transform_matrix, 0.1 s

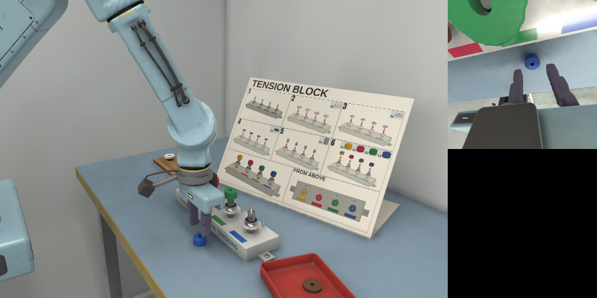R 466 -230 44, 0 0 -100, 0 -100 0, 36. Camera 161 -805 427, 51 79 -34, 84 -54 0
matrix: 1.000 0.002 -0.004 0.466 0.002 -1.000 0.002 -0.230 -0.004 -0.002 -1.000 0.044; gripper: 0.036

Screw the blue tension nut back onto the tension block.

matrix: 1.000 0.003 -0.004 0.466 0.003 -1.000 0.002 -0.230 -0.004 -0.002 -1.000 0.041
